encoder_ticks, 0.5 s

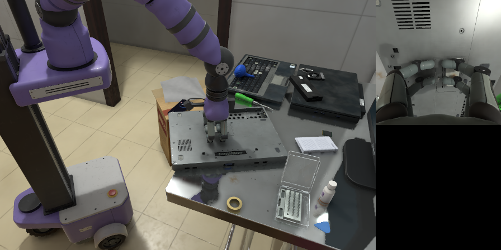R joints 71 58 32 96 -44 40 -88, 404 -392 736, 0 0 -100, 30 95 0, 12, tips 18 -14 131, 18 14 131, -18 15 130, -18 -14 130. Torso joints 505. Camera 86 -946 1311, 30 71 -64, 92 -39 -1
2858,2708,2415,3137,1542,2501,1043,12,18,-14,131,18,14,131,-18,15,130,-18,-14,130,505

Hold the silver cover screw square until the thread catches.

2858,2707,2415,3139,1542,2500,1043,0,18,-8,131,18,7,130,-18,9,131,-18,-9,131,505
